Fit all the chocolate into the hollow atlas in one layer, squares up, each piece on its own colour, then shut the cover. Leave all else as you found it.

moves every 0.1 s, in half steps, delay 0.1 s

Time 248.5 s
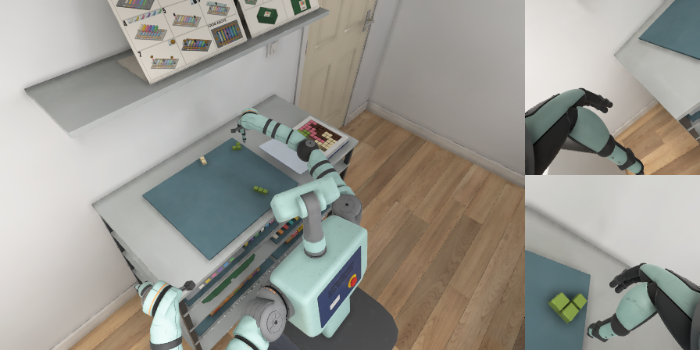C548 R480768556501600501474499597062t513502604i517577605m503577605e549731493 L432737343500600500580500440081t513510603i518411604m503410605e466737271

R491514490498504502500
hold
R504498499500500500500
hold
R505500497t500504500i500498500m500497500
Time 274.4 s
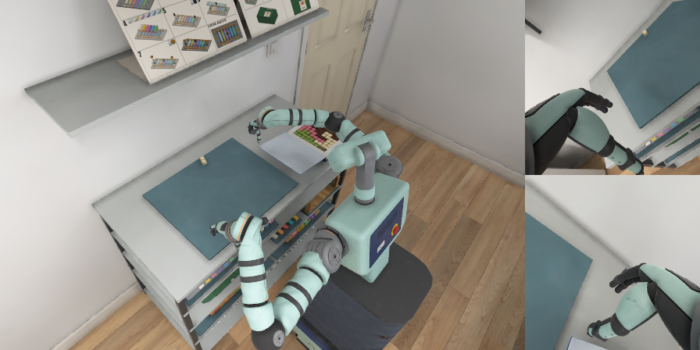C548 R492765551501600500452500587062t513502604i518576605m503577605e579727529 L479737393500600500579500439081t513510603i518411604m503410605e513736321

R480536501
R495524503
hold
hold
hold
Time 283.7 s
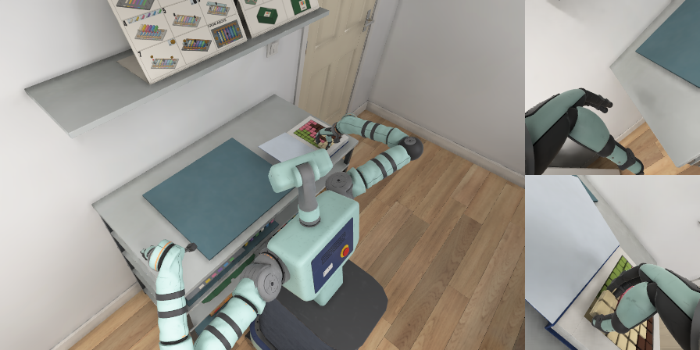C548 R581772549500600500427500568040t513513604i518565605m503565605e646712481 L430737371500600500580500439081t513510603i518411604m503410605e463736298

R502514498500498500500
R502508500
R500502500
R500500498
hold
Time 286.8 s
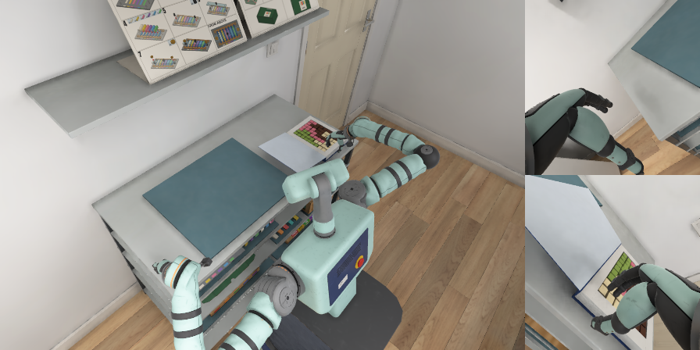C548 R596766534500600501426499568045t513511604i518568605m503567605e662711465 L446736355499600500580501440081t513510603i518411604m503410605e480736283

hold
R488504510
hold
hold
hold
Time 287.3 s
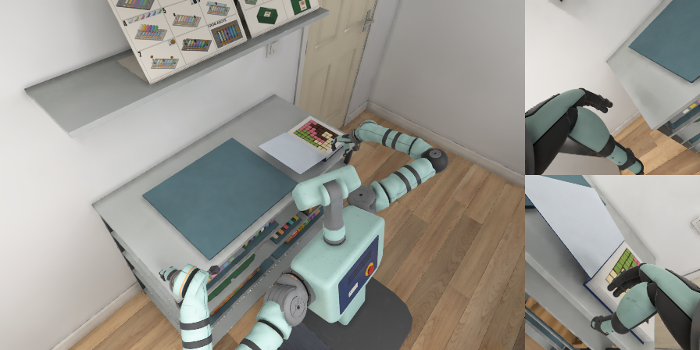C548 R597767534501600500426501567045t513511604i518568605m503567605e664711464 L447737355500600500580499440081t513510603i518411604m503410605e481736282

hold
hold
hold
hold
hold
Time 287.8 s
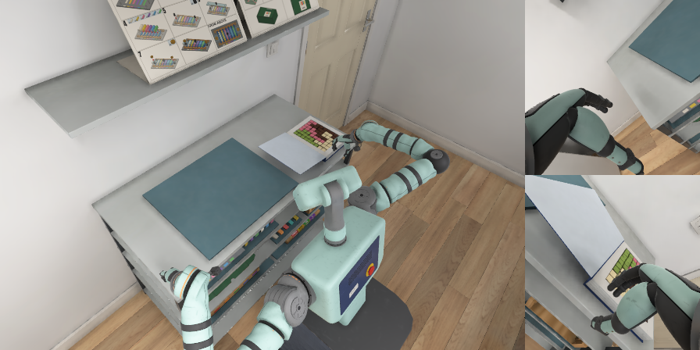C548 R598767533500600500426500568045t513511604i518568605m503567605e664711464 L447737354500600500580500440081t513510603i518411604m503410605e481736282

R497496491500492498500
R490496486501482494500
R484498485501474492500
R481498483499468492500
R479498480500466490500
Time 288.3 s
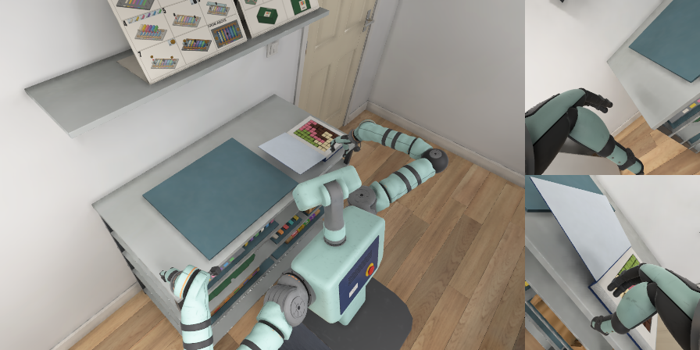C548 R595767530505600501417504555045t513511604i518568605m503567605e663712467 L448737354500600500580500440081t513510603i518411604m503410605e481736282

R479496478502464490500
R480496476504464490500
R480498476504466490500
R479498478504466490500
R477498478506464491500
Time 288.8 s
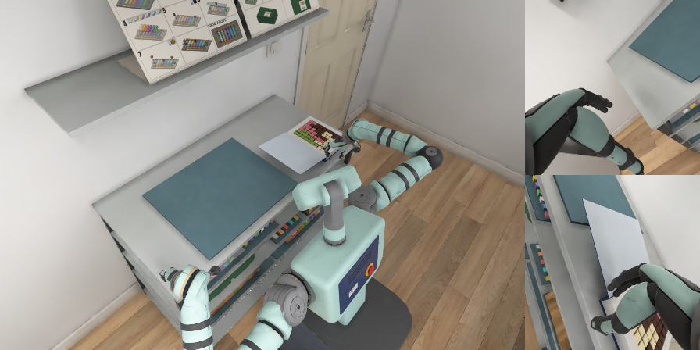C548 R589767524515599507403513521045t513511604i518568605m503567605e661713472 L448737354500600500580500440081t513510603i518411604m503410605e481736282

R479498478505464493500
R479498478505466493500
R480496476507466493500
R480498476507464493500e491508519
R481498479507464493500e488510520
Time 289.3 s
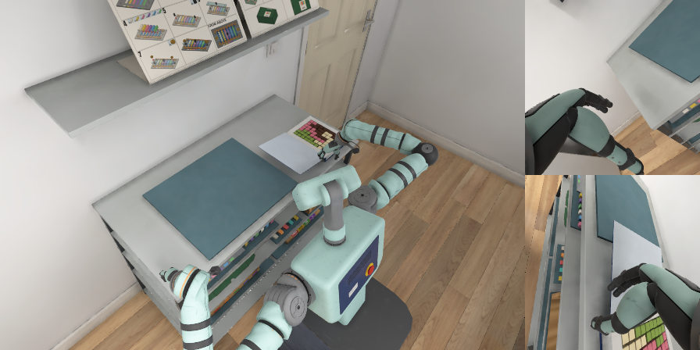C548 R583767519517597519403520488045t513511604i518568605m503567605e658714476 L448737354500600500580500440081t513510603i518411604m503410605e481736282

R481498479507466493500
R482498477509466495500
R482498477509466495500
R482496477509466495500
R482498477511464498500
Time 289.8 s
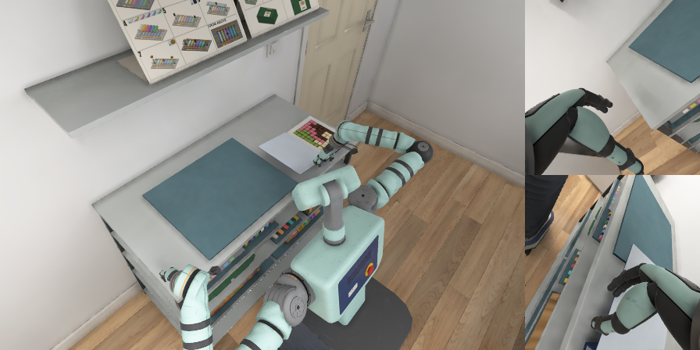C548 R577767514515594532411527462045t513511604i518568605m503567605e656715480 L448737354500600500580500440081t513510603i518411604m503410605e481736282

R481498479511464498500
R481498479509466497500
R481498479510466500500
R482498477510466500500
R484498477510466500500
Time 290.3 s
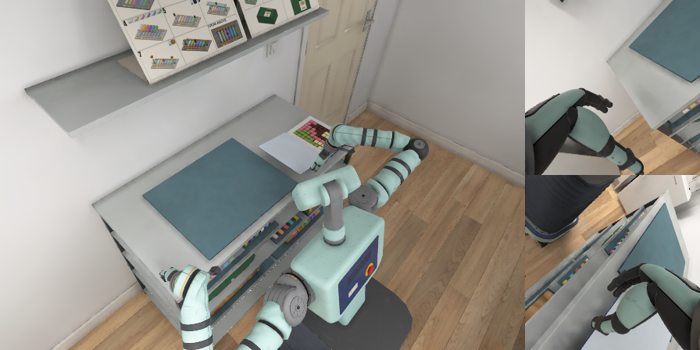C548 R571767508504590544429534438045t513511604i518568605m503567605e653715484 L448737354500600500580500440081t513510603i518411604m503410605e481736282

R483498479510464502500
R483498479510464502500
R483498479510466502500
R485498479510468504500
R487500482508470503500
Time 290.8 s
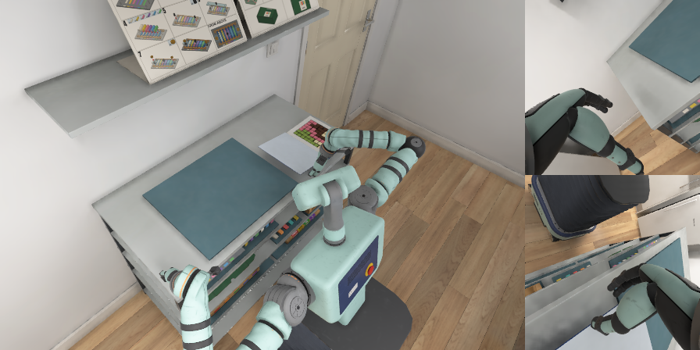C548 R565767502485584552455541420045t513511604i518568605m503567605e651715486 L448737354500600500580500440081t513510603i518411604m503410605e481736282

R490504486506478503500
R493506491504486503500
hold
hold
hold
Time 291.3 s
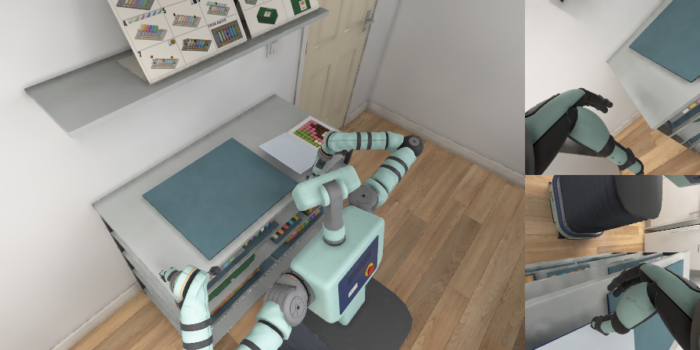C548 R563768500477582552465543417045t513511604i518568605m503567605e650715487 L448737354500600500580500440081t513510603i518411604m503410605e481736282

hold
hold
hold
R504498499
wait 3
R493504507500498500500
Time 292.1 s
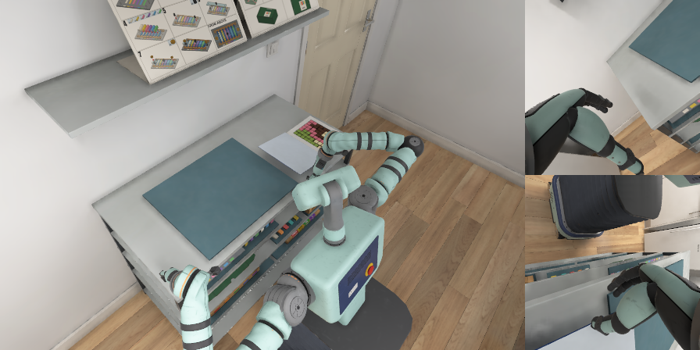C548 R563768500477582552465543417045t513511604i518568605m503567605e650715487 L448737354500600500580500440081t513510603i518411604m503410605e481736282

R483510515
R476508522
R472502524
R474498522
R481494519502500502500t500502500i500498500m500498500
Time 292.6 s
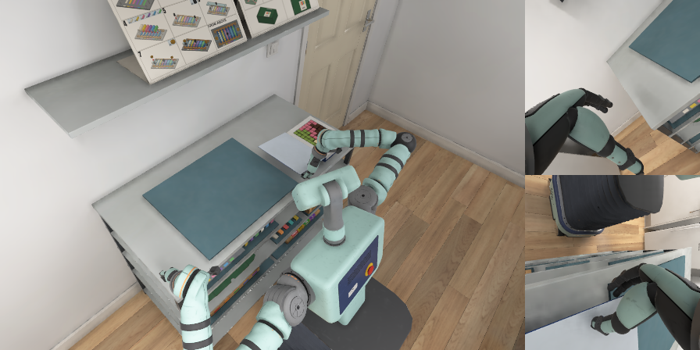C548 R557770506477583551465542416045t513511604i518568605m503567605e643715493 L447737354500600500580500440081t513510603i518411604m503410605e481736282

R490486510505504509500t500505500i500497500m500499500
R500478502506508513500
R506468499509512520500t500505500i500497500m500498500
R510458500510516524500m500497500
R514454500512518526500t500504500i500497500m500497500e545506461
